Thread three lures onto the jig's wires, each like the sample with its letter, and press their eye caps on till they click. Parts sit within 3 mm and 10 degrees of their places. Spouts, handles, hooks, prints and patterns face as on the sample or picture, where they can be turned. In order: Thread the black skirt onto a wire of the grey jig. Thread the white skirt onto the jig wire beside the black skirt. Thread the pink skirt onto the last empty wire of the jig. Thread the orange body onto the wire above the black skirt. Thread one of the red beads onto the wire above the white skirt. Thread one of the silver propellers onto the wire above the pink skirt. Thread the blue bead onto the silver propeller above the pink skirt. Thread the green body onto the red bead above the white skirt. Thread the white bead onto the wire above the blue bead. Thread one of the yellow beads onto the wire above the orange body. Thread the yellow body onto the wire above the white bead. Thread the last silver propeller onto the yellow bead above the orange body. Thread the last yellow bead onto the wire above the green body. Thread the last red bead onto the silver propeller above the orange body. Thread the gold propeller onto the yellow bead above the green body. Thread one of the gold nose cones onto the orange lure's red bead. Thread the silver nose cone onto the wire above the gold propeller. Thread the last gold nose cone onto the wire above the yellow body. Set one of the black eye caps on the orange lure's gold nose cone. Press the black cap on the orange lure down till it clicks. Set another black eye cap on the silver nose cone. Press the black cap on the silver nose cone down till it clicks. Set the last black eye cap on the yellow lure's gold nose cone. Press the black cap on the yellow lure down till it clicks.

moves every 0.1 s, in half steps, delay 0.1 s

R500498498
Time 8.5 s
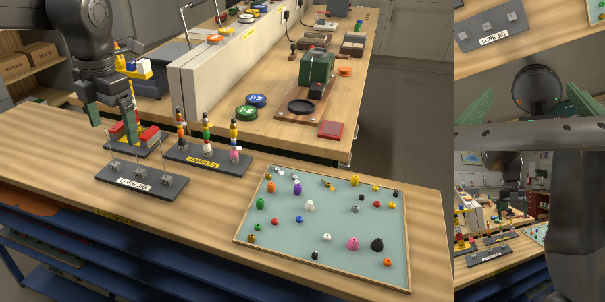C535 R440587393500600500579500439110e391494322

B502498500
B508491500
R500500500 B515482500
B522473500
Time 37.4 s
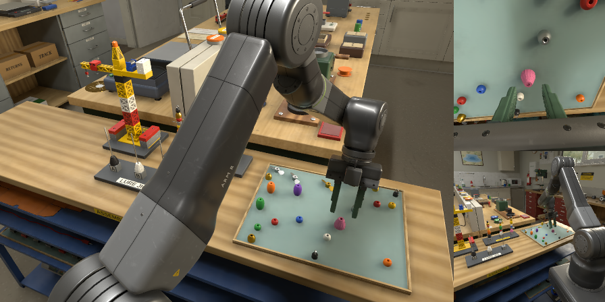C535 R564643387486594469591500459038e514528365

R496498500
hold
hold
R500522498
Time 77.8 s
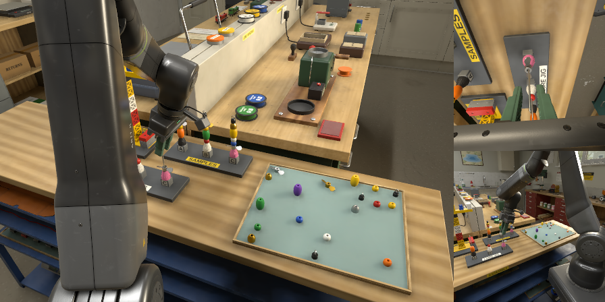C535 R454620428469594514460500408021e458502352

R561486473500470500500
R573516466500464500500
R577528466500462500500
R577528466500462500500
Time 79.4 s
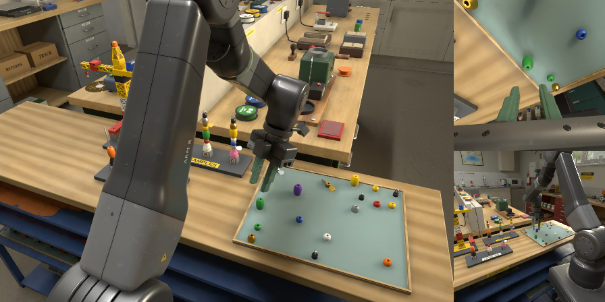C535 R518634401473594478564501423029e489514364

R577528464500466498500
R575528464500472498500
R561522473500484498500
R542514481500494500500
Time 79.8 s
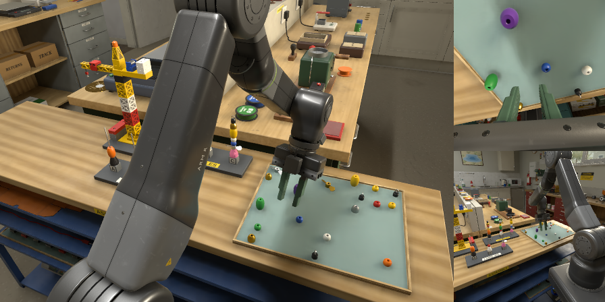C535 R535641394480594472581500442029e498519366

R520506488
hold
hold
hold
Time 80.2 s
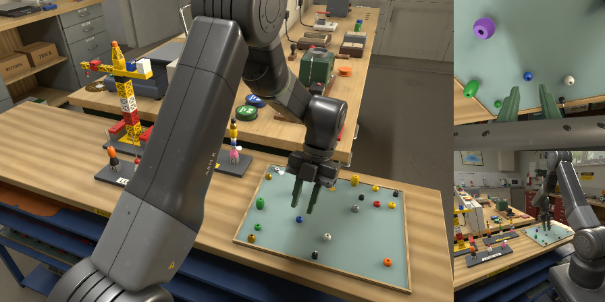C535 R541643391480594472583501444029e502521366

hold
hold
R498500500
hold
R498498500
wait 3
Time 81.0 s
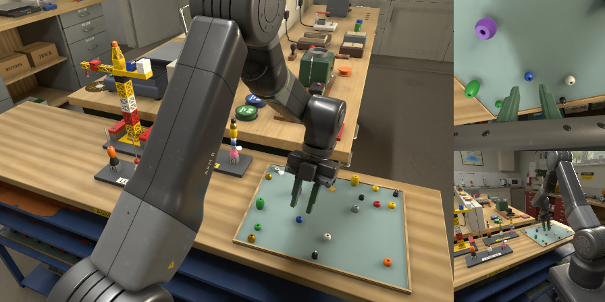C535 R540643391481594471583500444029e502521366

R498524498
R500546498
R500544500
R500530500
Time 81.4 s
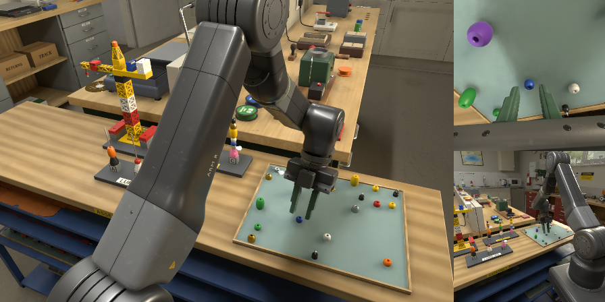C535 R540649391480594471583500444029e504524369

R498514498
hold
hold
R498498498500500500483
hold
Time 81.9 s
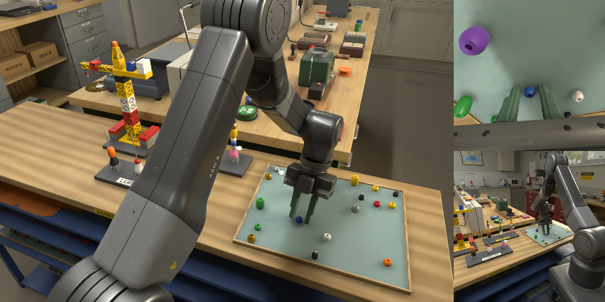C535 R540652391481594471583500444029e505526370

hold
hold
hold
hold
R488478504500500498495
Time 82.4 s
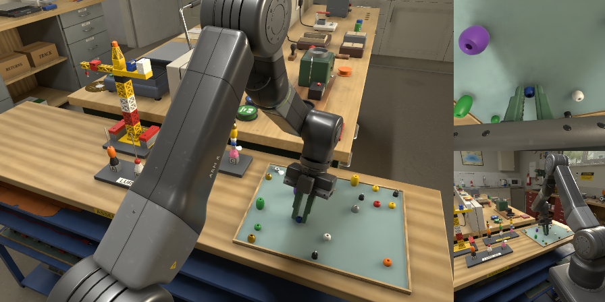C535 R540652391480594471583500444016e505526370

R470456513
R444446521500498500500
R423448532500496502500
R413450538500494502500
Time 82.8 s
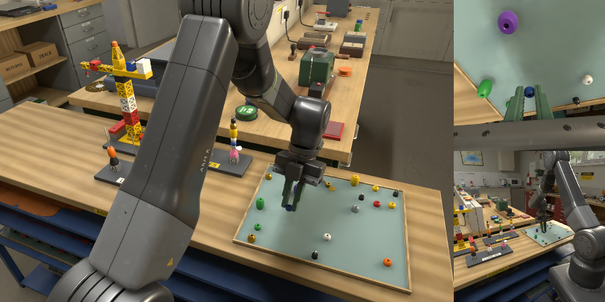C535 R532643395481594471584500445015e498521368

R409450536500494500500
R409452536500494500500
R411452536500494502500
R411452538500494502500
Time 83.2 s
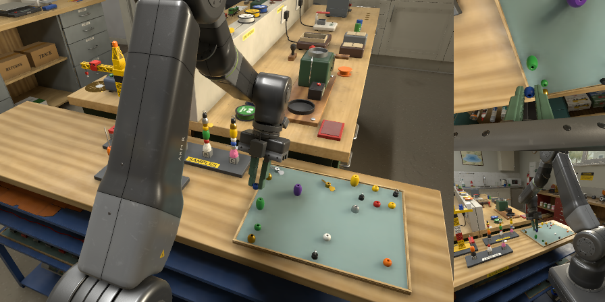C535 R512633404483594470586499449015e484514366

R411450538500494502500
R411452536500494502500
R411452536
R411452536500496500500
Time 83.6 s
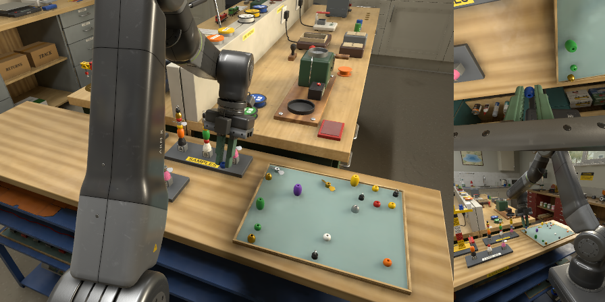C535 R492622412484594469588500453015e472510364

R411454538500494500500
R409458538500494502500
R409460536500494502500
R411468536500494502500
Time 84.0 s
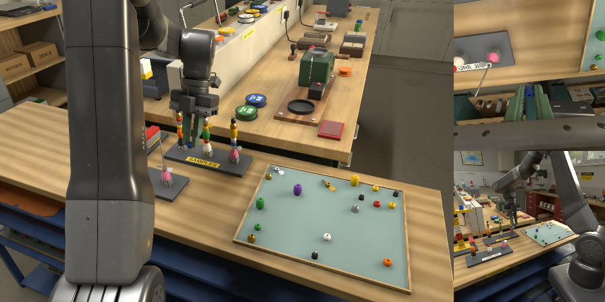C535 R471612421485594468590500457015e462508363

R415478534
R435490525
R456498517
R480500506502500500500
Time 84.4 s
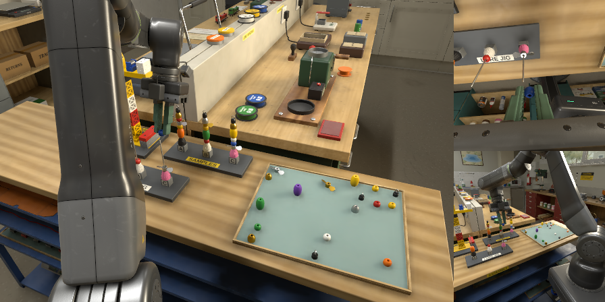C535 R455609428486594468591500459015e455509365

hold
hold
hold
R500500498
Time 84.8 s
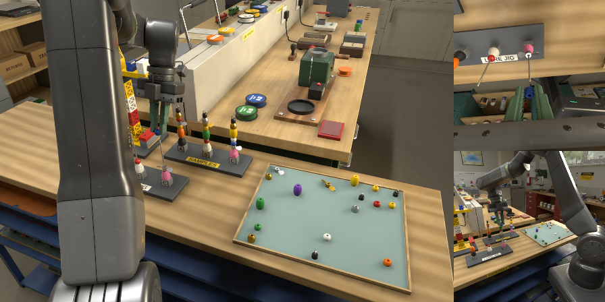C535 R453609428486594468591500459015e453510365

hold
hold
R502500496
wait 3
R502508498
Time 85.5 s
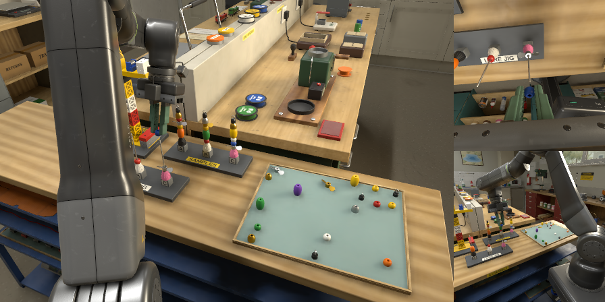C535 R453609428486594468591500459015e453510365

R502520498
R500524498
R500522498
R500534496
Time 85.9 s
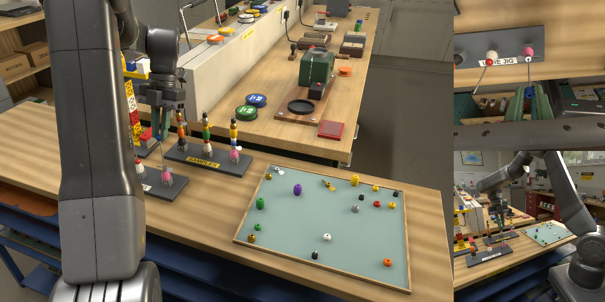C535 R453614428486594468591500459015e453511367

R500554496
R500572498
R500578498
R500562498
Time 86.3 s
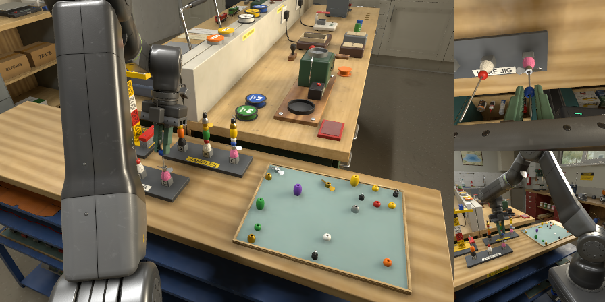C535 R453627428486594468591500459016e453515372

R500540498500500500510
R500518498
hold
hold
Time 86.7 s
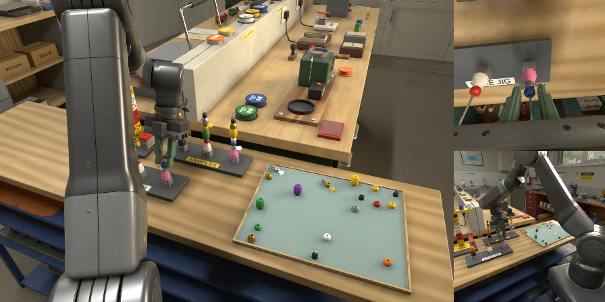C535 R453635428486594468591500459025e452519377

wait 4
R502496496
hold
hold
hold
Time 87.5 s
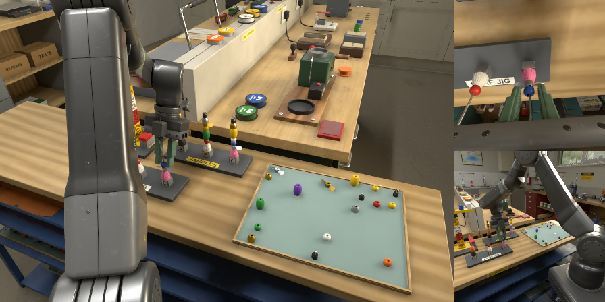C535 R454634428486594468591500459025e452519377

R500472498
R500442498
R500416496
R502400496502500500509
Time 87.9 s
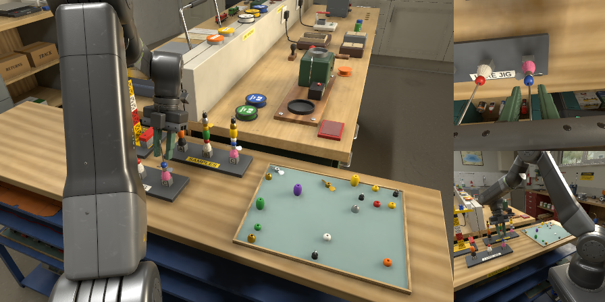C535 R453626428486594468591500459025e453516374

R514398492
R532412485504500498500
R559456475508500496500
R583504464512500496500
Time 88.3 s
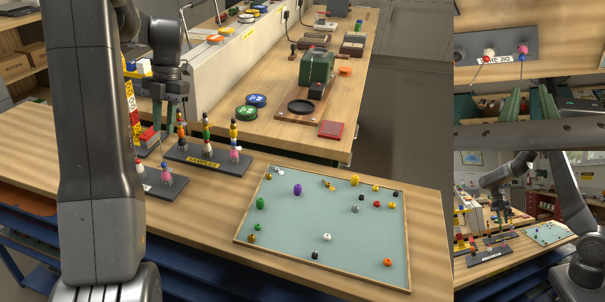C535 R458606426487595471591500459034e455508363

R591536462514500494500
R589548464514500492500
R585554464514500492500
R585556464514500494500
